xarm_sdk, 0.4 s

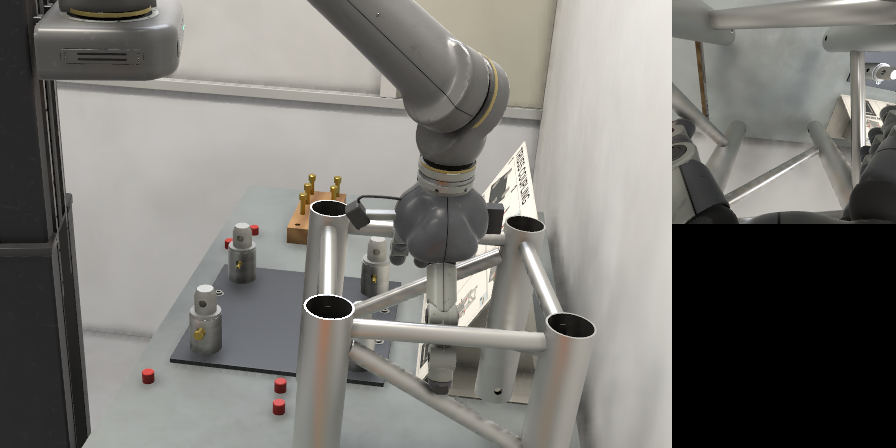R 465 -561 255, 1 9 -100, 11 99 9, 152, tips 0 -120 155, 30 121 158, 0 119 159, -30 119 160. Base. Camera 238 -1446 775, 12 91 -41, 99 -11 4
arm.set_servo_cartesian([464.5, -560.8, 255.4, 174.6, -0.3, 173.5])
arm.set_gripper_position(850)
arm.move_thumb(0.0, -120.5, 154.8)
arm.move_index(30.3, 121.4, 158.2)
arm.move_middle(0.0, 119.5, 159.4)
arm.move_ring(-30.3, 118.6, 160.0)
base.move(0.0, 0.0, 0.0)

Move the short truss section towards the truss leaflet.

arm.set_servo_cartesian([455.5, -525.6, 310.1, 175.1, -0.6, 165.0])
arm.move_thumb(0.0, -121.8, 153.3)
arm.move_index(30.3, 125.3, 153.3)
arm.move_middle(0.0, 126.0, 152.7)
arm.move_ring(-30.3, 127.5, 151.9)
base.move(0.2, 0.0, 0.0)
